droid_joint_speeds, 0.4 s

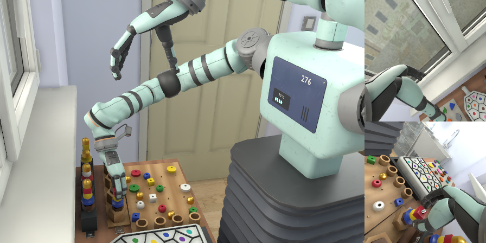R joints 48 41 -47 77 116 -82 -42, 487 -147 108, 0 0 -100, -8 100 0, 36, tips 13 15 104, 20 63 105, 6 63 105. L joints 125 57 -83 100 122 -98 101, 482 83 530, 0 0 -100, -100 0 0, 81, tips 13 10 103, 18 -89 104, 3 -90 105. Torso joints 312. Base. Camera 637 590 705, -36 -82 -45, -93 37 8

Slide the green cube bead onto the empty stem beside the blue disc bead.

[0.01, 0.06, -0.01, 0.15, 0.05, -0.05, 0.07, 0.55, 0.000, 0.000, 0.000, 0.000, 0.000, 0.000, 0.000, 0.000, 0.000, 0.00, 0.00, 0.00, 0.00, 0.00, 0.00, 0.00, 0.00, 0.000, 0.000, 0.000, 0.000, 0.000, 0.000, 0.000, 0.000, 0.000, 0.000, 0.000, 0.000, 0.000]
